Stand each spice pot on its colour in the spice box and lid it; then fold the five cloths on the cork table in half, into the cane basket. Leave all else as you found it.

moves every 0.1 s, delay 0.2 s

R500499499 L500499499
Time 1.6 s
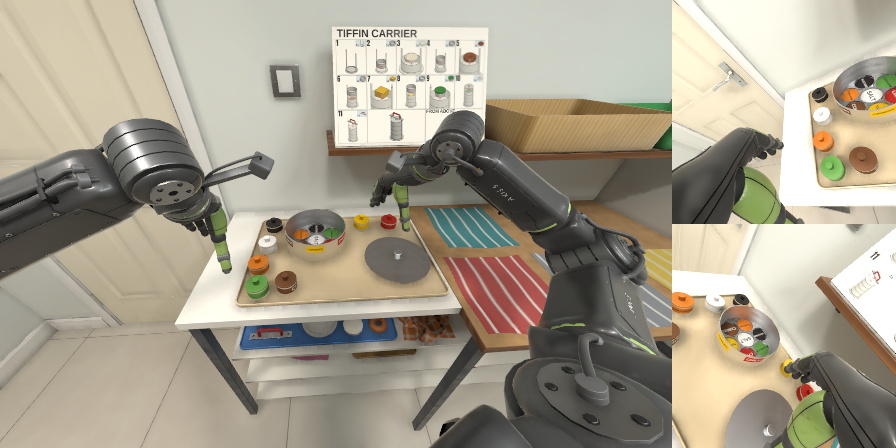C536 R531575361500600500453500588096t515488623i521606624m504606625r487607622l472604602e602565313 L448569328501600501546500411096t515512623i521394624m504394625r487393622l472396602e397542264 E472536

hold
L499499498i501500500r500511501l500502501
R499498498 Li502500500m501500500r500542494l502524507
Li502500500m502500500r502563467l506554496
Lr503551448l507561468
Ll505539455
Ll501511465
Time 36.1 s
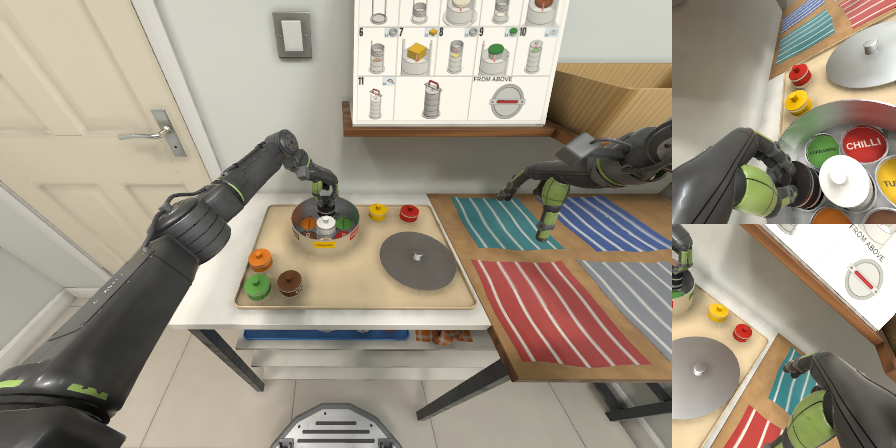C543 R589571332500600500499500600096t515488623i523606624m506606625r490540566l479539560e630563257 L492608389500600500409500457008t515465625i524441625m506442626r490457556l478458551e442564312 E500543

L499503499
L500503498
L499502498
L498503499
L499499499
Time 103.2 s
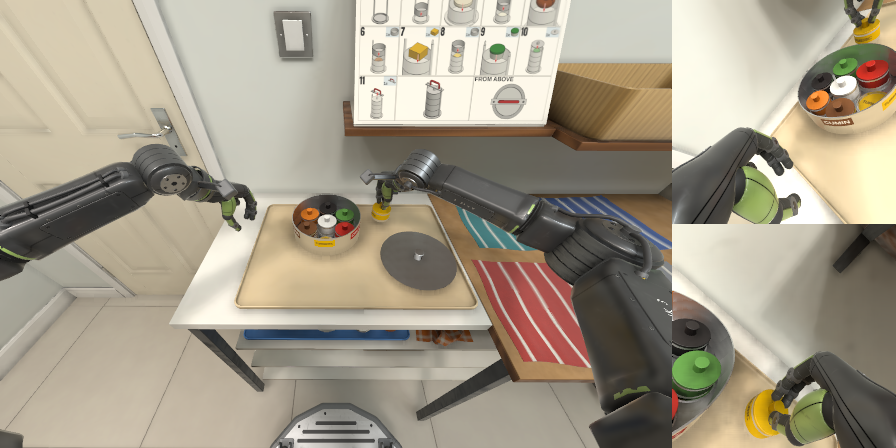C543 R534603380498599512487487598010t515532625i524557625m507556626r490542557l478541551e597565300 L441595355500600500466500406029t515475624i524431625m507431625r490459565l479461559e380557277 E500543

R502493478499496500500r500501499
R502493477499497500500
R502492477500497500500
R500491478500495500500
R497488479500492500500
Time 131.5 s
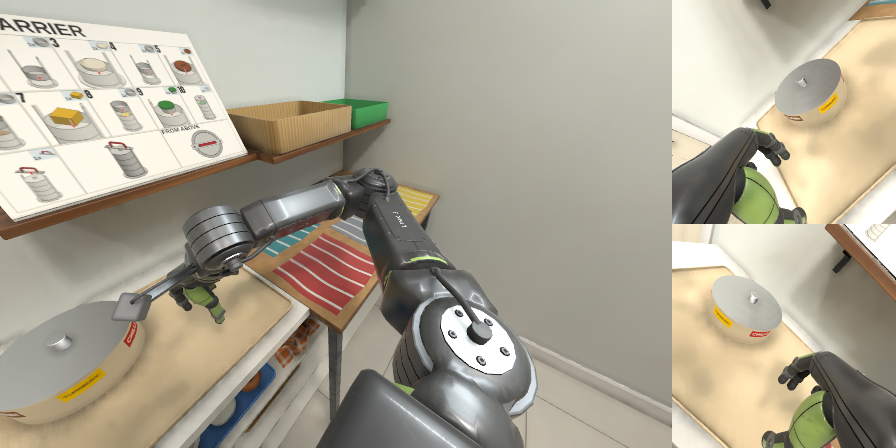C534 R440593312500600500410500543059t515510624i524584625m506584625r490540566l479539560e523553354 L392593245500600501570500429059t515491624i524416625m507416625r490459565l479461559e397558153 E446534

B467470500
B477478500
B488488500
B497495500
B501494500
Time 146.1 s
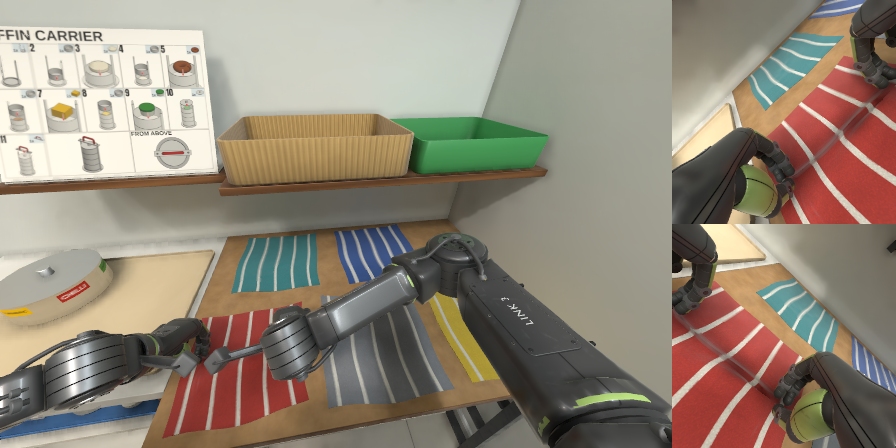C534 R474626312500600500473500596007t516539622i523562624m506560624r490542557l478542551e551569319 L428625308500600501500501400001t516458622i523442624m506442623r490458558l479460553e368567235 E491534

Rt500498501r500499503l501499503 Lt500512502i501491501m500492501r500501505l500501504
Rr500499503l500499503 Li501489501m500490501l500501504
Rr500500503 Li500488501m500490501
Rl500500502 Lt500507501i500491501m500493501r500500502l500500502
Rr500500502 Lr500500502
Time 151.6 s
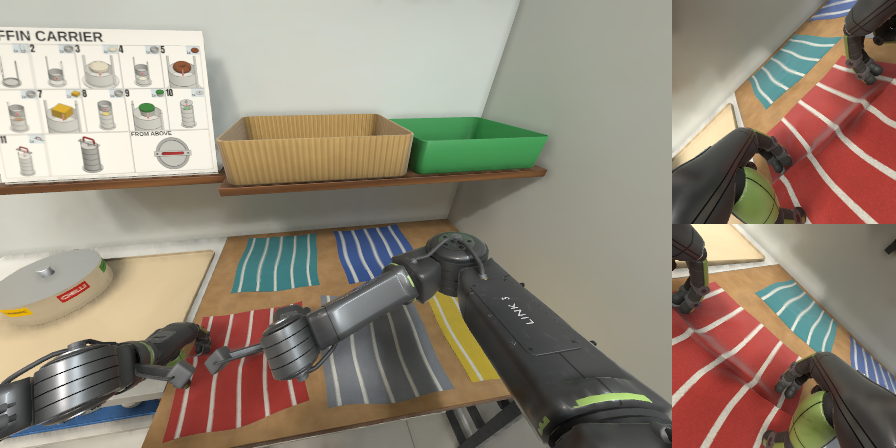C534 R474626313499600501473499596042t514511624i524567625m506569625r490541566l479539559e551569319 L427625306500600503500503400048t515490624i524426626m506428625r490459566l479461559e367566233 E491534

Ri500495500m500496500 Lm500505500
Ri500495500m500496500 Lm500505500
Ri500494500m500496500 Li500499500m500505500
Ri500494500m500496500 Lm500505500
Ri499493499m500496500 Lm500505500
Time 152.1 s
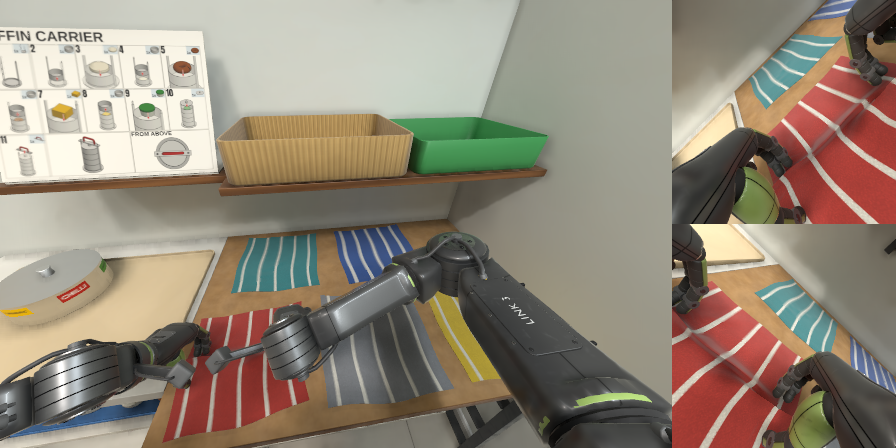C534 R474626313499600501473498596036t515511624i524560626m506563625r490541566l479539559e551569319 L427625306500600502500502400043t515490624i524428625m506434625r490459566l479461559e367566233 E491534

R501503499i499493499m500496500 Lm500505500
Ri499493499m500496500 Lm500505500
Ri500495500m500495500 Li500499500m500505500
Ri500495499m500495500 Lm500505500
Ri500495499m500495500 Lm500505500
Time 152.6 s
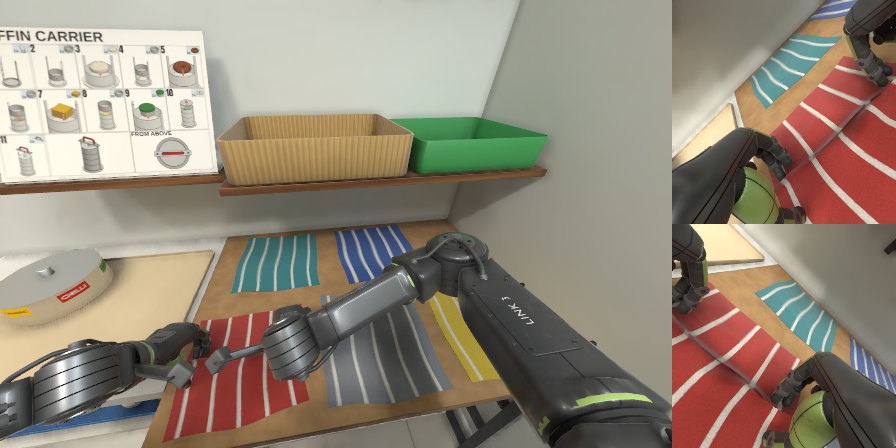C534 R474626313499600502473498596028t515511624i524552625m506557625r490541566l479539559e551569319 L427625306500600502500502400041t515490624i524427625m506440625r490459566l479461559e367566233 E491534

Rm500495500 Lm500505500
Rm500495500 Lm500505500
Rm500495500 Lt500494500i500501500m500501499
Rt501517499i499497499m500496498r500500499 Lt501481498i499507499m499506497r500500498l500499499
Rt502529496i497492497m499492495r500500497l500501498 Lt502469494i499513497m499510494r500500497l500500497
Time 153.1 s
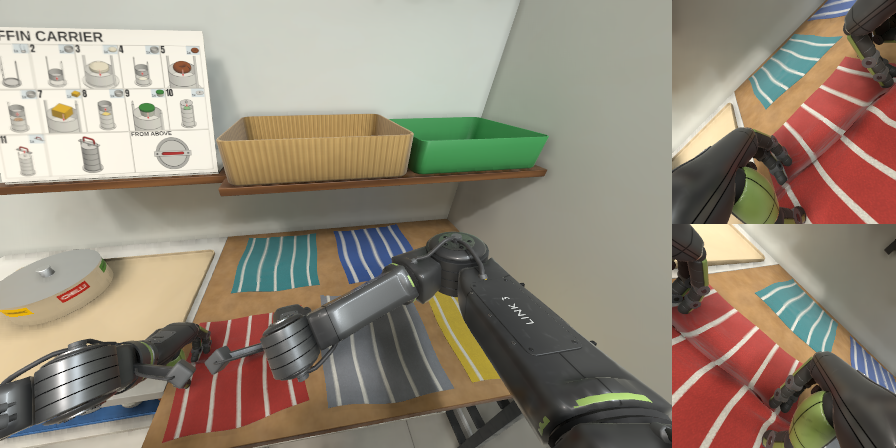C534 R474626313499600501473498596022t515511624i524547624m506549625r490541566l479539559e551569319 L427625306500600502500502400038t515490624i524427625m507446625r490459566l479461559e367566233 E491534

Rt503541490i495487494m498488492l501500497 Lt503465491i498516496m499513493l501500497
Rt503535489m498488493r500500497l501501497 Lt503474492i499513497m499511495r500500497l501500497
Rr500500497l501501497 Lt502484495i499510498m499510497r499500497
Rt503528490m498490495r500500497 L501501500t501483494m498511496l500500498
Rr500500497l500500498 L501502500t501482493i499505499m498513495r500500497l500500498
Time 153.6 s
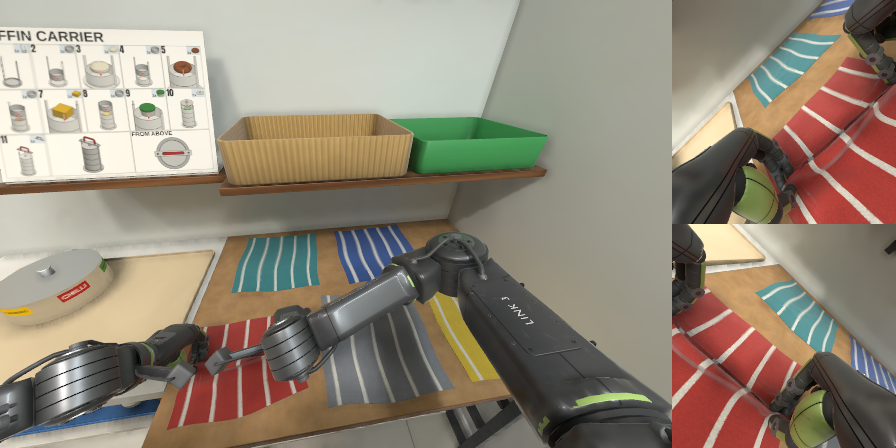C534 R474626313499600502473498596000t515528623i522542623m506542622r490541562l479540556e551569319 L427626305500600502500502400000t517464621i522444621m506454622r490459562l479461556e367566233 E491534

Rt503529490r500500497l500500498 Lt501481493i499506499l500499498
Rl500500498 Lt501480493r500499497l500499498
R501503501r500501497l500501498 Lt501478491i500507498l500499498
Rt503529489 Lt501477491i499507498m498512493r500499498
Rl500501499 Li499508498r500499498l500499499
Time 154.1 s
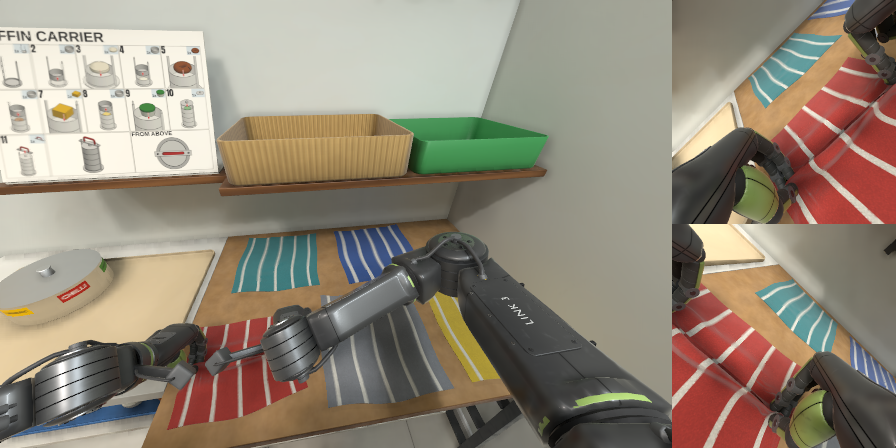C534 R474626313499600502473498596000t515529623i522543623m506542623r490541559l479540553e551569320 L427625305500600502500502400000t518464622i522447622m506455623r490459558l479460553e367566233 E491534

Rr499501499l500501499 Ll500499499
Lt501476490i499508497r499499499
Rr500501499 Lr499499499
R501502501r500501499
hold
R501503501
L501502500
hold
hold
L501503500i499509496
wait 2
R501499501 L501499500
R501495501 L501495500
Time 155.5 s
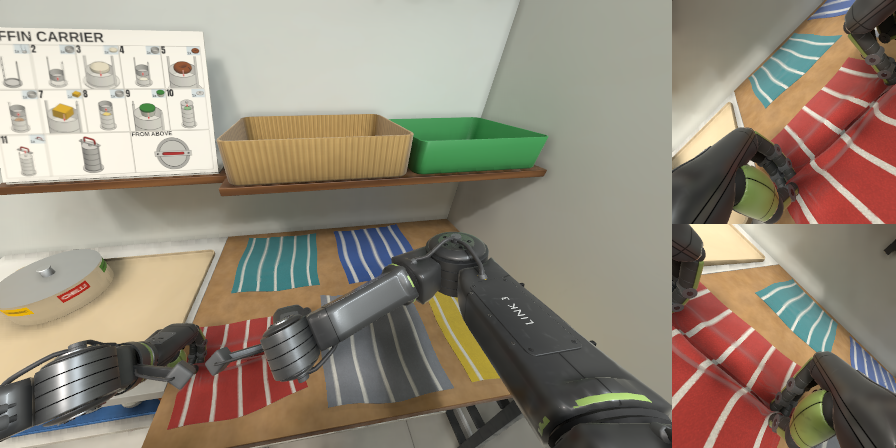C534 R474626313499600502473498596000t515529623i522543623m506542623r490543556l478542551e551569320 L427625306500600502500502400000t518464622i523448623m506455624r490457556l478458551e367566233 E491534

R501492500 L501492500
R501489499i496489494 L501489499
R501487499 L502487499
R501486499t504528489 L502486500
R501486499 L501486500
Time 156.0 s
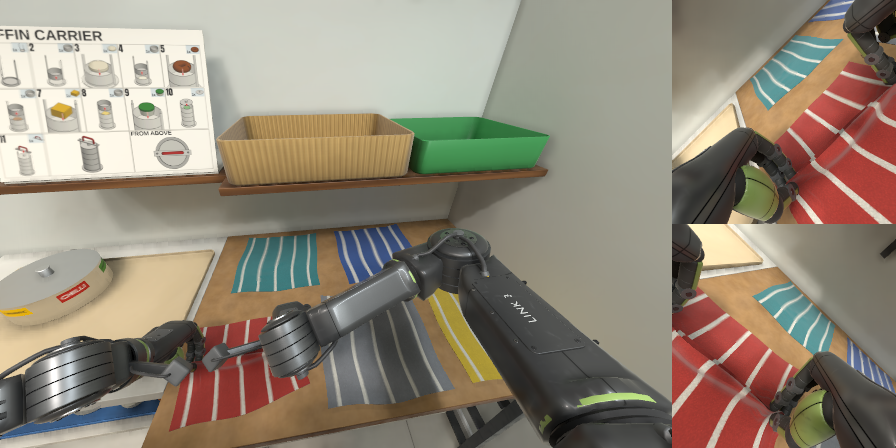C534 R474622313500600502473498596000t515530623i523543623m506542623r490543556l478542551e551566319 L427621305500600502500502400000t518463622i523448623m506455624r490457556l478458551e367565232 E491534

R501486500i496490495 L500486499
R501486500 L501486499
R501487499 L501487500
R501488499i496489494 L501488500
R501488499 L501488499
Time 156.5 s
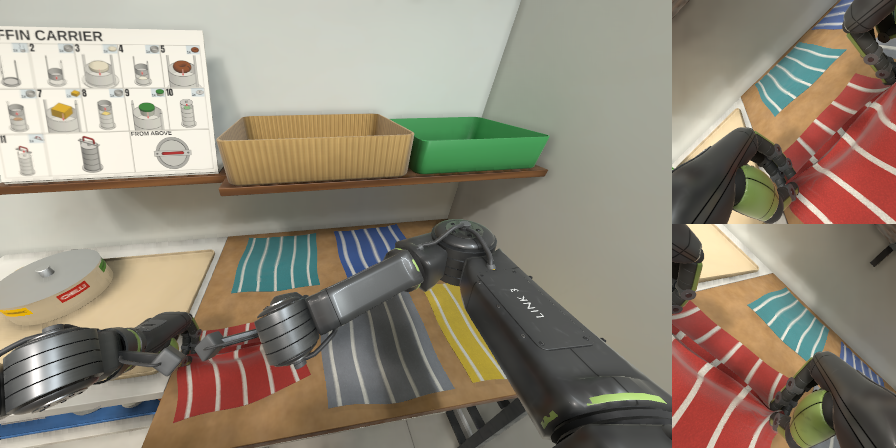C534 R474615313500600502473498596000t515531623i522544623m506542623r490543556l478542551e552562320 L427614305500600502500502400000t518463622i523448623m506455624r490457556l478458551e367563232 E491534

R501490499 L501489499
R501491499m498490493 L501491500
L501494500
hold
L501499499
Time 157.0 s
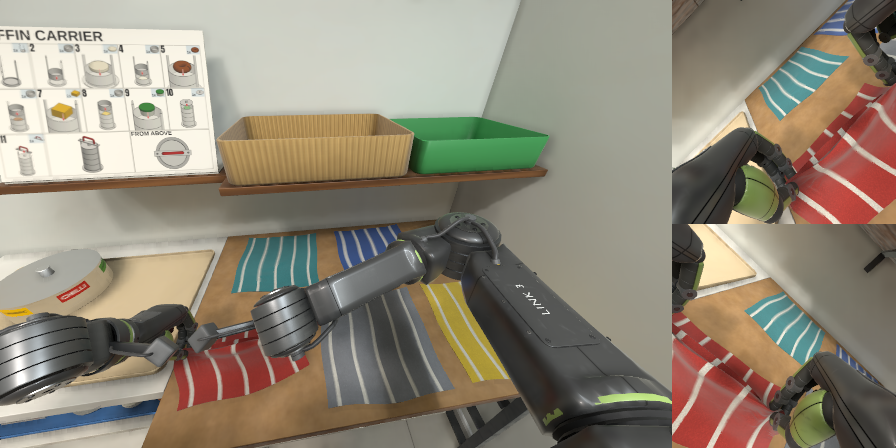C534 R474610313500600502473498596000t515531623i523543623m506542623r490543556l478542551e552559320 L427610305500600502500502400000t518463622i523448623m506455624r490457556l478458551e367562232 E491534

R501499499
hold
R501495499 L501496499
R501490499e500493500 L501490499e500490500
R501484500e500487500 L501483499e500483499
R501478500e500481500 L501478500e500480500
R501477500e500479500 L501477500e500481500
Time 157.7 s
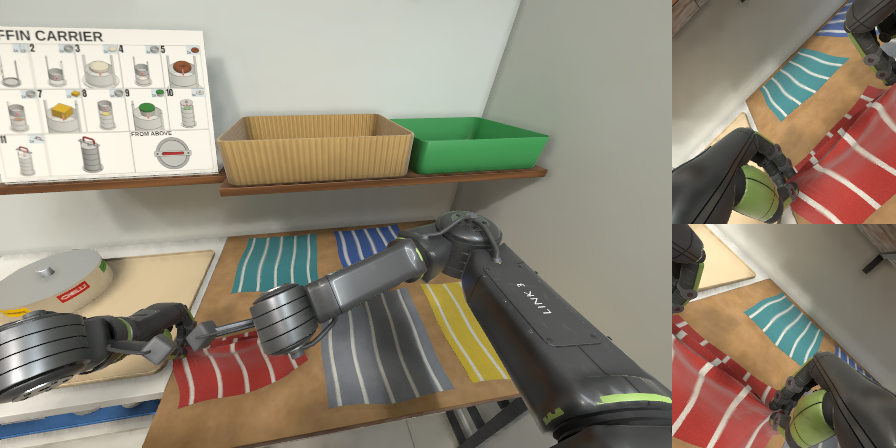C534 R474609313500600502473498596000t515531623i523543623m506542623r490543556l478542551e552558320 L427609305500600502500502400000t518463622i523448623m506455624r490457556l478458551e367560232 E491534

R501480499e500482500 L501480499e501483500
R501480499e500481500 L501480499e500482499
R501480499e500480500 L501479499e500480499
R501479499e500479500 L501479499e500478500
R501480499e500481500 L501480499e500480499
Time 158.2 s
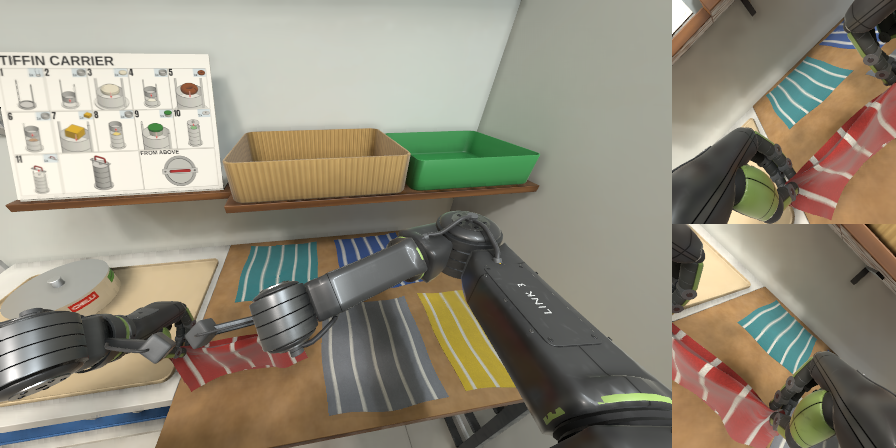C534 R474608313500600502473498596000t515531623i523543623m506542623r490543556l478542551e552557320 L427608305500600502500502400000t518463622i523448623m506455624r490457556l478458551e367561232 E491534

R501480499e500481500 L501479499e500482499
R501480499e500481500 L501481499e500481500
R501483499e500484500 L501484499e501483500
R501481499e500483500 L501481499e501483500
R501479499e500480500 L501478499e500479500
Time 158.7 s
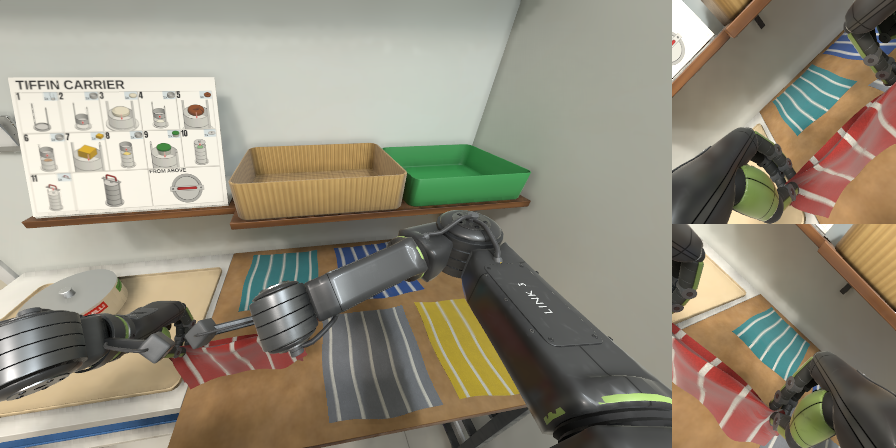C534 R474608313500600502473498596000t515531623i523543623m506542623r490543556l478542551e552557320 L427608305500600502500502400000t518463622i523448623m506455624r490457556l478458551e367560231 E491534

R501481499e500481500 L501480500e500481500
R501485499e500485500 L501484499e501485500
R501483499e500485500 L502484499e500484500
R501481499e500482500 L502481499e500481500
R501484499e500482500 L501483499e500481499
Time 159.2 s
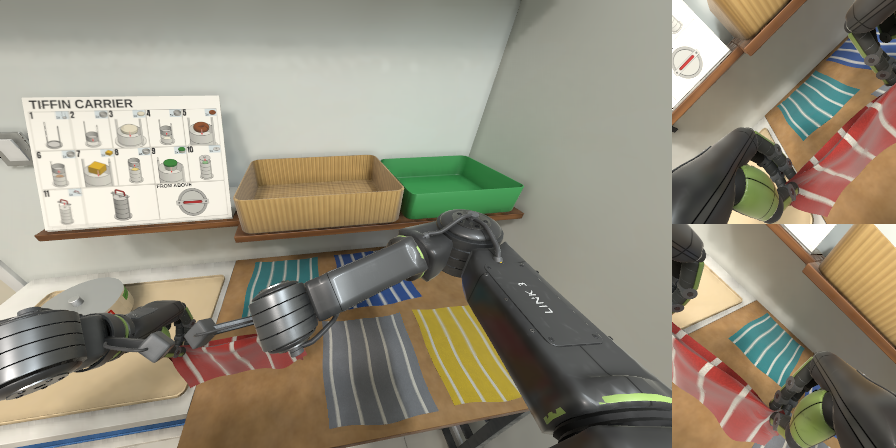C534 R474608313500600502473498596000t515531623i523543623m506542623r490543556l478542551e552557320 L427608305500600502500502400000t518463622i523448623m506455624r490457556l478458551e367560232 E491534

R501490499e500488500 L501489499e500486499
hold
hold
hold
hold
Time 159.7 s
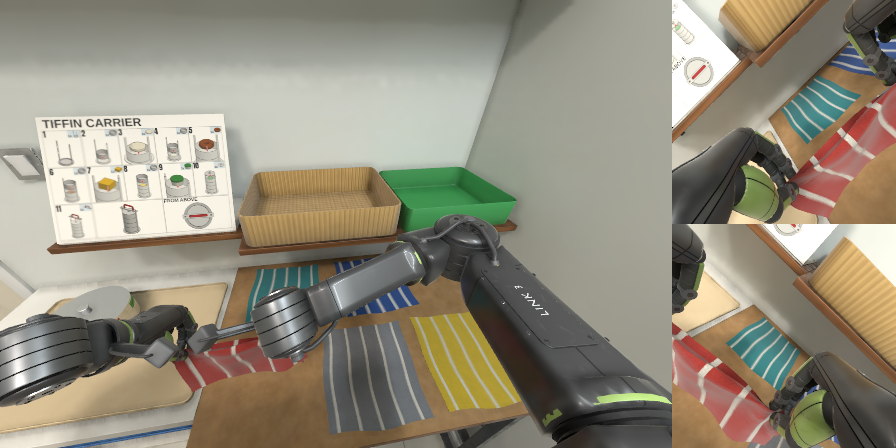C534 R474611312500600502473498596000t515531623i523543623m506542623r490543556l478542551e552560319 L427611305500600502500502400000t518463622i523448623m506455624r490457556l478458551e367563231 E491534

hold
hold
hold
hold
hold
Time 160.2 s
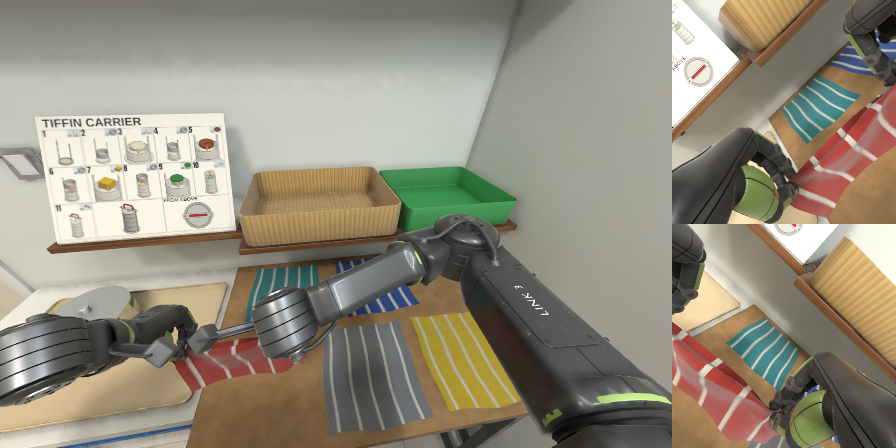C534 R474611312500600502473498596000t515531623i523543623m506542623r490543556l478542551e552560319 L427610305500600502500502400000t518463622i523448623m506455624r490457556l478458551e367562231 E491534

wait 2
R506492500 L505492501501500500500
R510485502501500501500 L509486502502500500500
R511483503502500501500 L511483503502500500500
R511483503502500501500 L511483503502500500500
R511484502502500500500 L510483503502500501500
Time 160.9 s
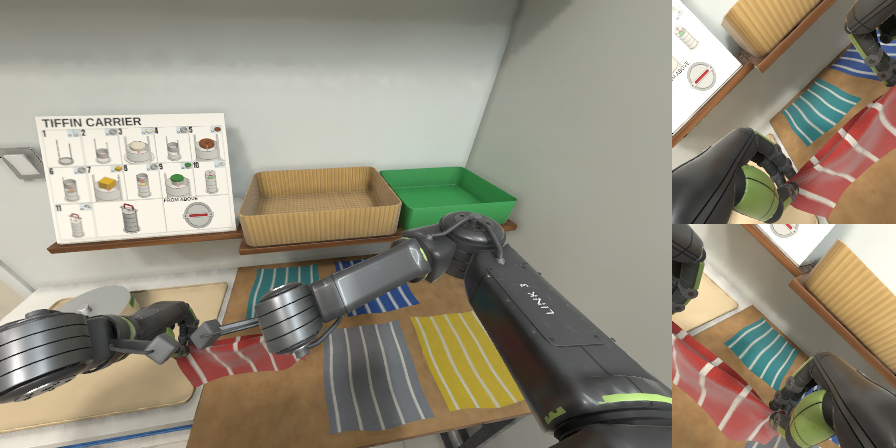C534 R477606314499600504473496596000t515531623i523543623m506542623r490543556l478542551e555557320 L430606306500600504500504400000t518463622i523448623m506455624r490457556l478458551e367562235 E491534

R512483502502500500500 L510483504502500500500
R511482503502500501500 L511483504502500500500
R512483503503500501500 L511482504503500500500
R512483503 L512482503
R512482503502500500500 L512482503502500500500
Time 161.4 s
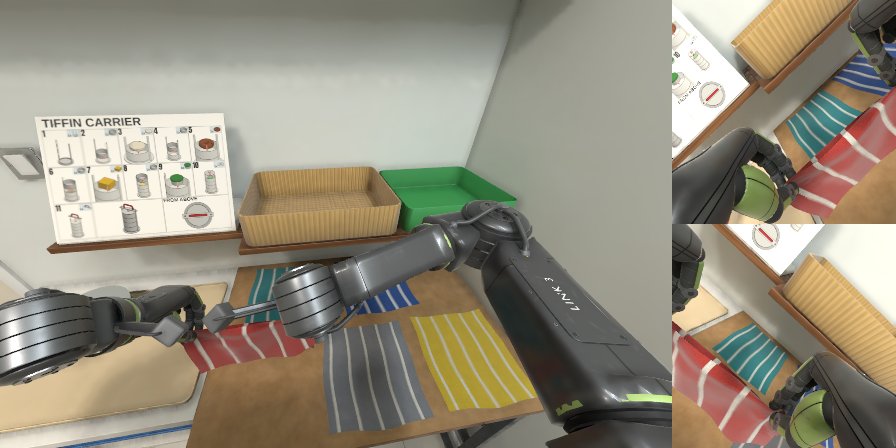C534 R482598316498600507473493596000t515531623i523543623m506542623r490543556l478542551e561552319 L435598308500600508500508400000t518463622i523448623m506455624r490457556l478458551e369561242 E491534

R512481503503500501500 L512481504503500500500e504492516
R513481503 L512481504503500500500
R514480503502500501500 L512480503503500501500
R514479503503500501500 L513479504503500500500
R514479503503500501500 L513480505503500500500
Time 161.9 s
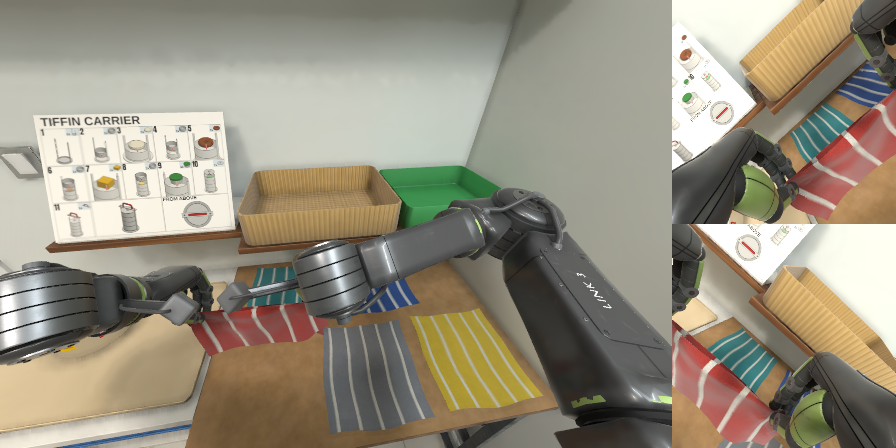C535 R488588318497599511473488596000t515531623i523543623m506542623r490543556l478542551e569546317 L441587311500599512500512401000t518463622i523448623m506455624r490457556l478458551e371557251 E491534

R514479503503500500500 L513479505503500500500
R514478504503500500500 L514478504503500500500
R515478504503500501500 L514478504503500500500
R516478504503500501500 L514477505503500500500
R516477504503500501500 L515476505503500500500
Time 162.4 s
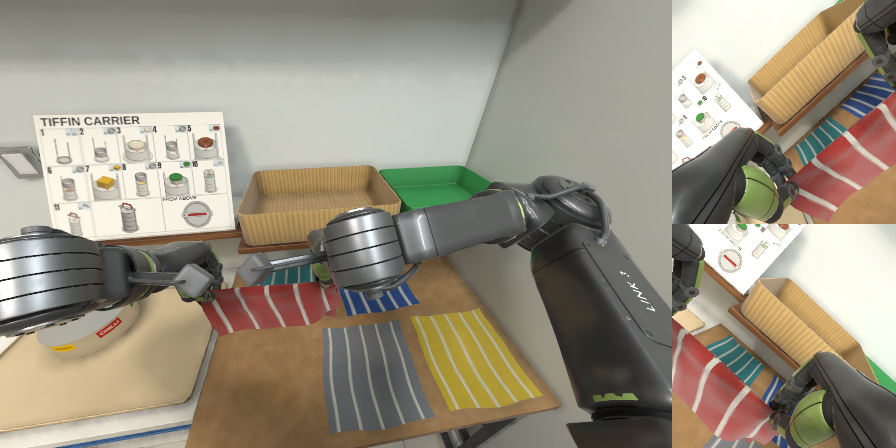C535 R495577321495598517473482595000t515531623i523544623m506542623r490543556l478542551e578541314 L447576314500598518500518402000t518463622i523448623m506455624r490457556l478458551e376552261 E491534

R516476504503500501500 L514476505503500500500
R516477505503500501500 L514477506504500500500
R515476507503500501500 L514477508504500500500
R514476509503500501500 L513477510503500500500
R513477511503499501500 L513477511503500500500
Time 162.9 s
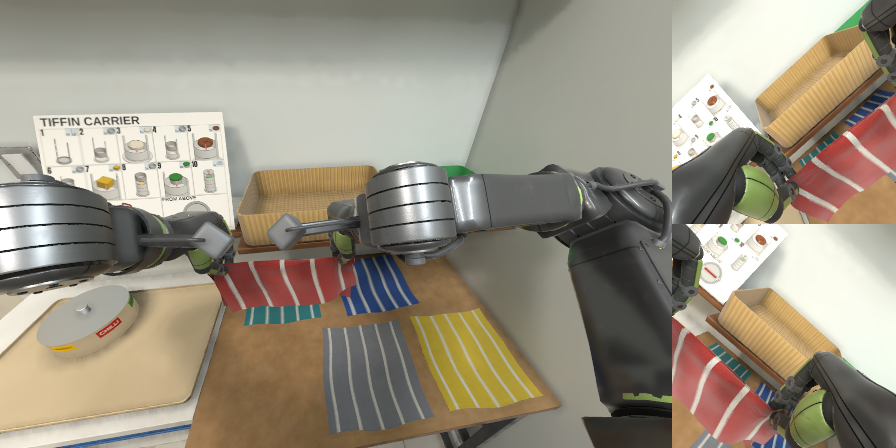C535 R504563325493597523474476593000t515531623i523544623m506542623r490543556l478542551e587537309 L456562318500597525500525403000t519463622i523448623m506455624r490457556l478458551e383545271 E491534

R513476512503500501500 L512477512503500500500e513485511
R514476512503500501500 L512476512503500501500
R513477512503500501500 L512476512504500500500
R513477512503500501500 L513477513504500500500
R513476512503500501500 L512476513504500500500
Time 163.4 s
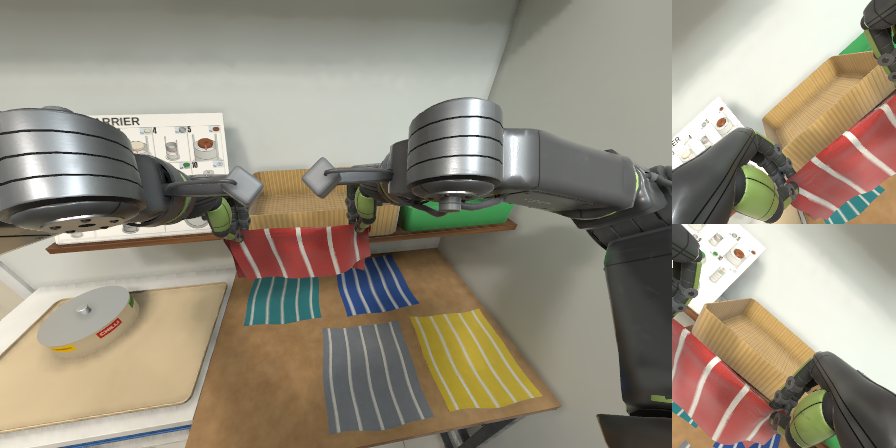C535 R510552331492596528474471592000t515531623i523544623m506542623r490543556l478542551e594535305 L462552325500596529500529404000t519463622i523448623m506455624r490457556l478458551e391538277 E491534

R513476513503500501500 L512476512503500500500
R513476513503500500500 L512477512503500500500
R512478513504500500500 L510479513504500500500
R509481514503500501500 L508481515
R506486517 L505486518502500500500
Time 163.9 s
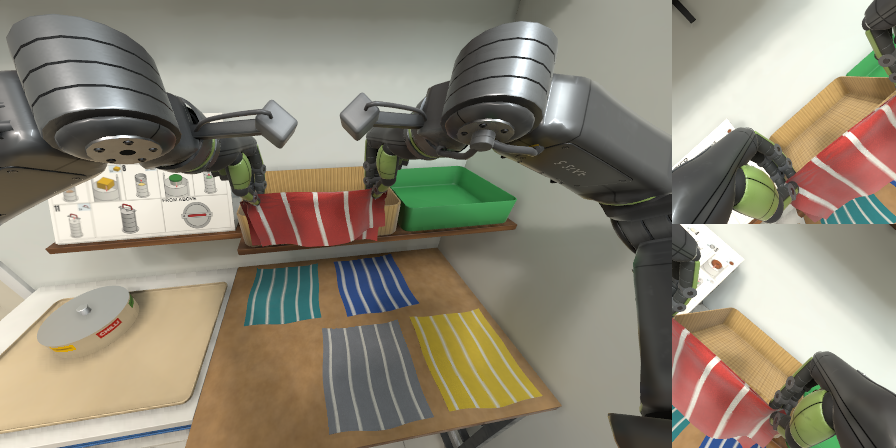C535 R517540339491594533474466590000t515532623i523544623m506542623r490543556l478542551e598534301 L468539333500594535500535406000t519463622i523448623m506456624r490457556l478458551e399532282 E491534

R503490520 L502491520
R500494523 L498495523499500500500
R497497525499500499500 L496497525
R496499525 L495499525499500500500t500476490e505500503
R496499524499500500500 L494500524499500500500
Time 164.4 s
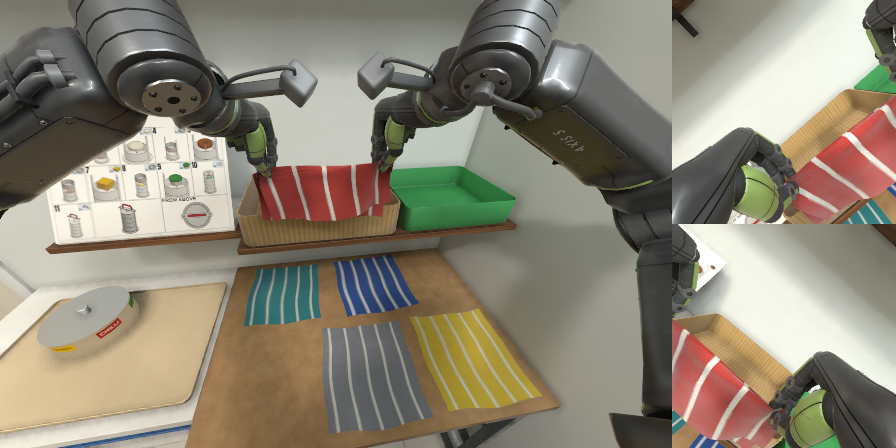C535 R519534351490594534474465590000t515532623i523544623m506542623r490543556l478542551e596534303 L470533344499594535500535406000t519463622i523448623m506456624r490457556l478458551e404531285 E491534

R496499523499500500500 L495500523499500499500
R497499522499500499500 L495500523499500499500t500476489
R497500522499500499500 L496501522499500500500i497510496
R497501521499500500500 L496502520499500500500
R497503517499500500500 L496504517499500500500
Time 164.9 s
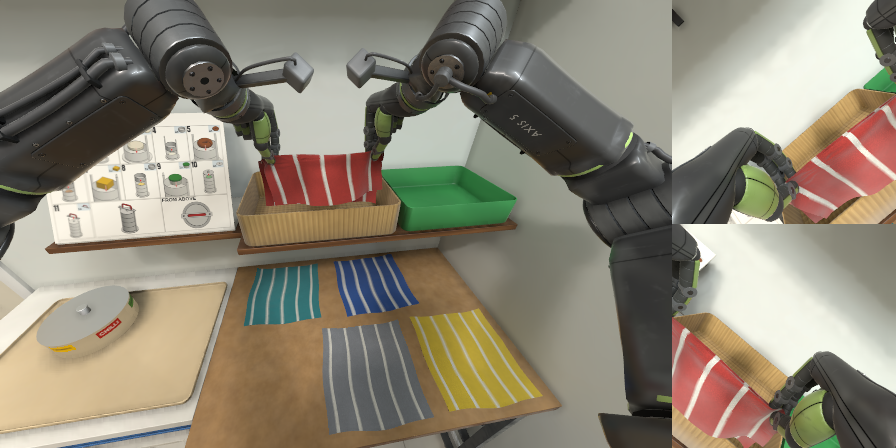C535 R517534364491595531474468591000t515532623i523544623m506542623r490543556l478542551e590534306 L469533358500594533500533406000t519462623i523447624m506455624r490457556l478458551e408531288 E491534

R497506513 L496507514499500500500i498511495
R498510509499500499500 L497510509498500500500
R499513505 L497513505
R499516502498500500500 L498516502499500500500i499511495
R500517500498500500500 L498518500498500500500
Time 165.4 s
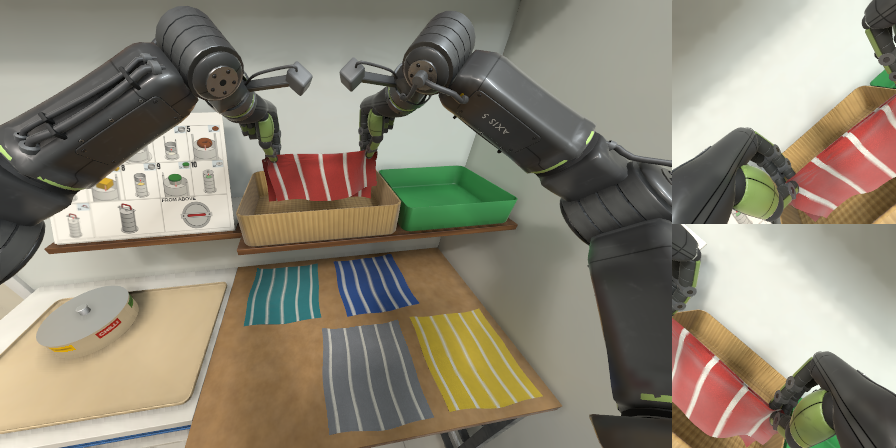C535 R515538373492596528473471592000t515532623i523544623m506542623r490543556l478542551e587536308 L468537366500596529499529404000t519462623i522447624m506455624r490457556l478458551e410534290 E491534

R500518499 L499519499
R500518499499500499500 L499519499499500500500
R499518498498500499500 L499519499498500500500e496508500
R499518498 L498517498498500500500
R500517499498500500500 L499517498498500500500
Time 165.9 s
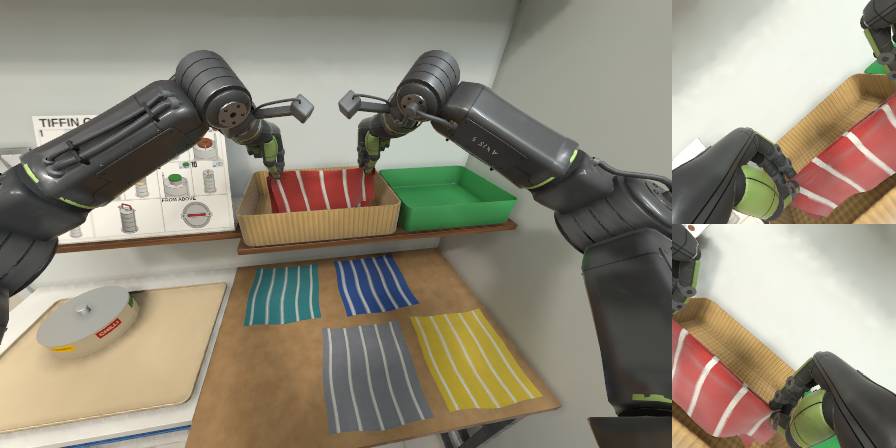C535 R515548373493596525473474593000t515532623i523544623m506542623r490543556l478542551e589541308 L467548367500596527499527404000t520462623i523447624m506456624r490457556l478458551e408539290 E491534

R500516499 L499516499
R500509499499500499500 L499509499
hold
R500498498500500500500 L499499498
hold
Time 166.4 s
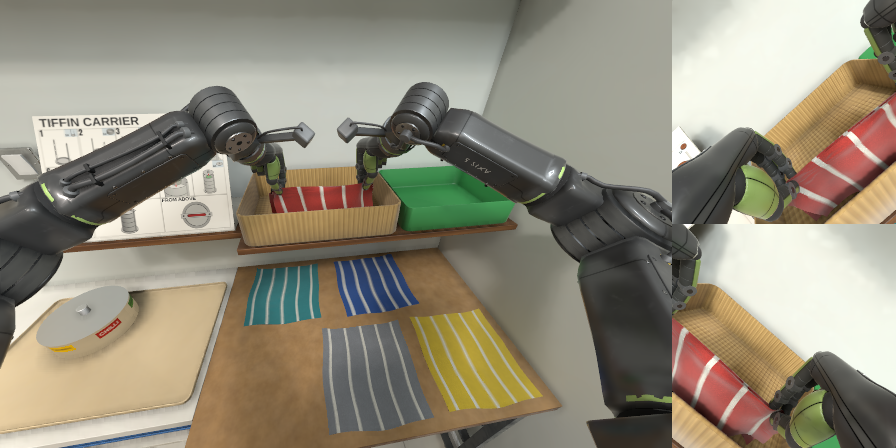C535 R515556373494597523473476593000t515532623i523544623m506542623r490543556l478542551e590544309 L467555367500597525499525403000t520462623i523447624m506456624r490457556l478458551e407542290 E491534

R500499498
hold
hold
hold
hold
hold
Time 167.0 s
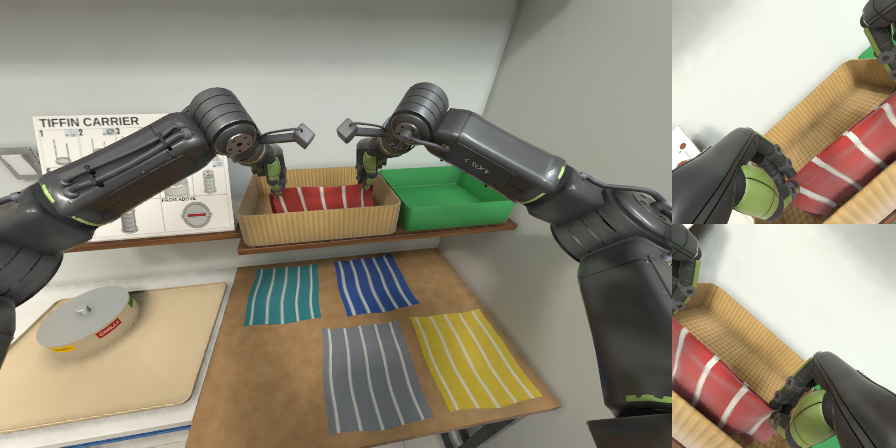C535 R515556373493597523473476593000t515532623i523544623m506542623r490543556l478542551e590544309 L467555367500597524499524403000t520462623i523447624m506456624r490457556l478458551e407542290 E491534

R499502501 L499502501499500500500
R499505504 L499505503
R499507505499500500500 L499507505
R498507505 L499507505
R498506505 L499507505499500500500
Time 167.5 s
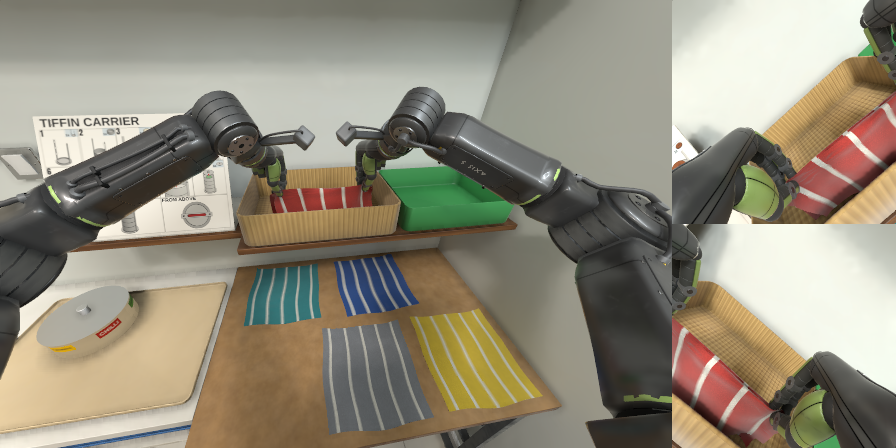C535 R515558375493597522473477594000t515532623i523544623m506542623r490543556l478542551e589545309 L467558368500597523499523403000t520462623i523447624m506456624r490457556l478458551e407543291 E491534

R499506505500500499500 L499507505
R499507506499500499500 L499507505
R498507506 L499507506
R498507507 L498507508499500500500
R498508508 L498508508
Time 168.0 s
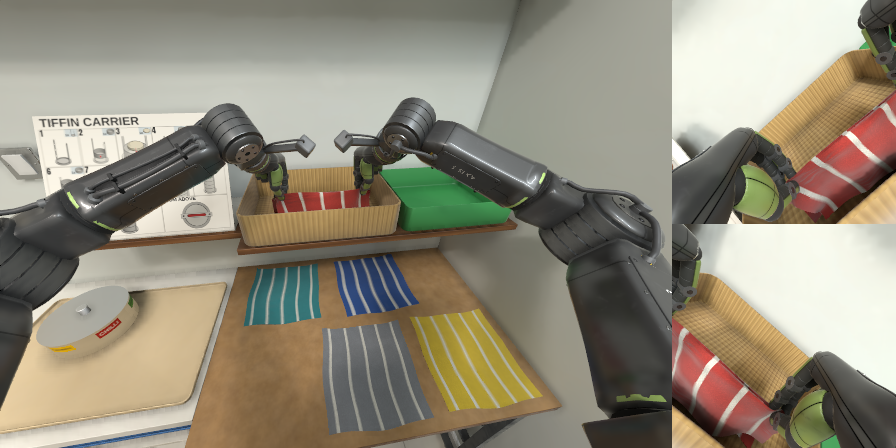C535 R514563379494598521473479594000t515532623i523544623m506542623r490543556l478542551e588546310 L467562372500597522499522403000t520462623i523447624m506456624r490457556l478458551e408546292 E491534

R498508508499500500500 L499509508
R499508509 L499509508
R498508509 L498508509499500500500
R498509509500500499500 L498508510
R498508510499500499500 L498508510
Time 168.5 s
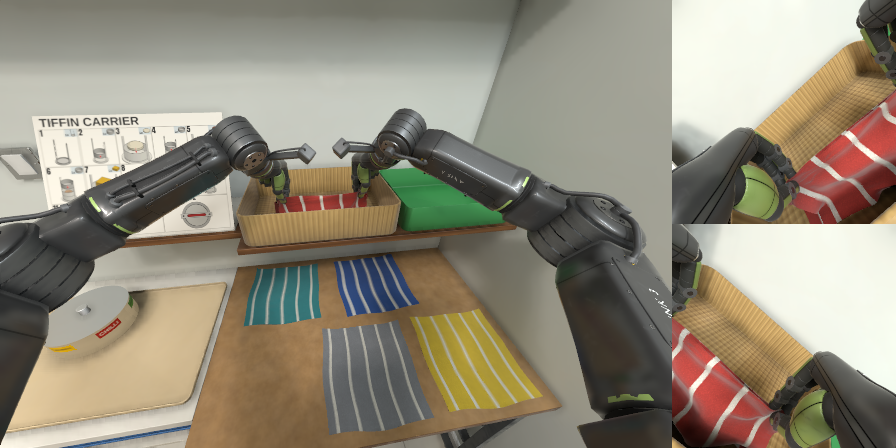C535 R513568384494598519473480594000t515532623i523544623m506542623r490543556l478542551e585549312 L466567378500598521499521402000t520462623i523447624m506456624r490457556l478458551e411548294 E491534

R498508510 L498509509500500500500
R498509509 L497509509499500500500
R498509510500500500500 L498508510
R499508511 L498507510
R499507510500500500500 L498507510500500500500e509500504
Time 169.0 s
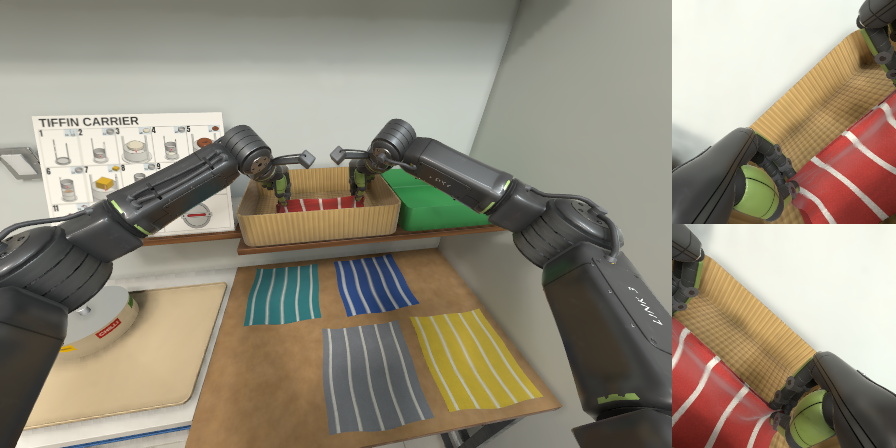C535 R512573390495598518473481594000t515532623i523544623m506542623r490543556l478542551e581551313 L465573384500598519499519402000t520462623i523447624m506456624r490457556l478458551e414551295 E491534

R498506510 L498507511
R498506510499500500500 L498506510500499500500
R498505510 L498505509
R498505509 L497506509499500500500
R498505509 L498505509
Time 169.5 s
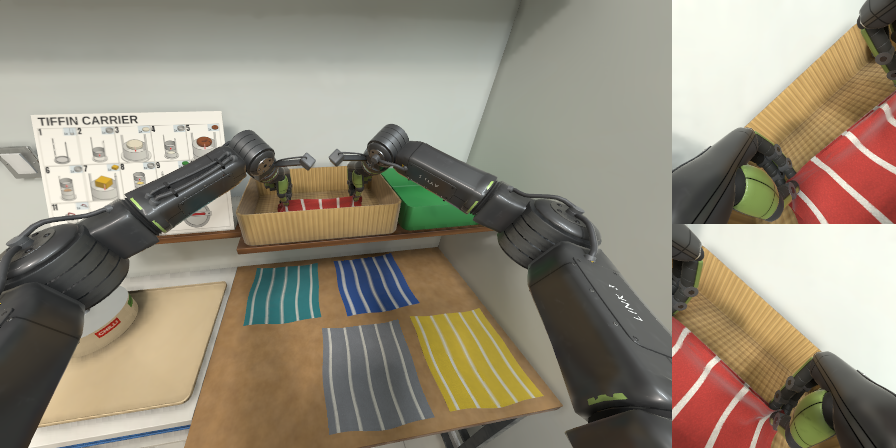C535 R512577397495598517473483595000t515532623i523544623m506542623r490543556l478542551e577552315 L464576390500598518500518402000t520462623i523447624m506456624r490457556l478458551e418551297 E491534

R499504509 L498504509
R499503508 L498504508
R498503507500500499500 L498503508
R498502508 L498502508
R499502508 L498502507
